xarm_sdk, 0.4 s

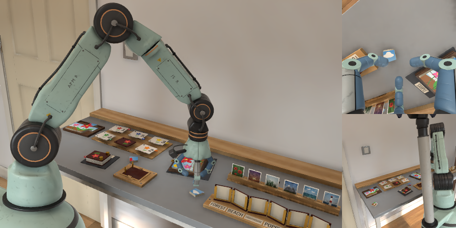R 283 -336 843, 1 1 -100, 88 47 1, 47, tips 0 -32 133, 27 16 133, -27 16 133. Base. Camera -587 -695 1427, 83 43 -36, 47 -88 3
arm.set_servo_cartesian([283.4, -335.8, 842.7, 179.3, -0.5, 118.3])
arm.set_gripper_position(281)
arm.move_thumb(0.0, -31.7, 132.7)
arm.move_index(27.2, 16.3, 132.6)
arm.move_middle(-26.8, 15.6, 132.6)
base.move(0.0, 0.0, 0.0)

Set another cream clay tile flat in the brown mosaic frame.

arm.set_servo_cartesian([277.3, -360.6, 828.7, 179.6, -0.1, 120.6])
arm.set_gripper_position(282)
arm.move_thumb(0.0, -31.8, 132.6)
arm.move_index(27.5, 16.6, 133.0)
arm.move_middle(-27.0, 15.8, 132.7)
